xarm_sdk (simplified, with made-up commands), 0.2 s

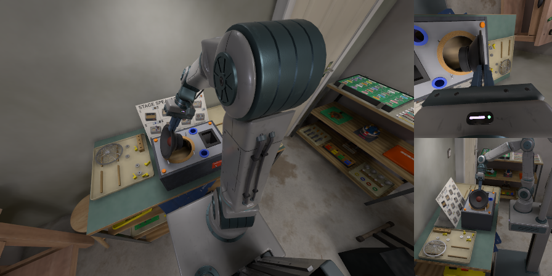R 432 80 1168, 1 50 -86, 2 86 50, 5. Base. Camera -6 118 1599, 58 -27 -77, -42 -91 0
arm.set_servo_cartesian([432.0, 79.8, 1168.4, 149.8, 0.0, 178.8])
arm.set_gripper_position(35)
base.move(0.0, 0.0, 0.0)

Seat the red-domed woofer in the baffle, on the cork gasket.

arm.set_servo_cartesian([432.5, 78.0, 1161.7, 148.9, 0.1, 178.9])
arm.set_gripper_position(38)
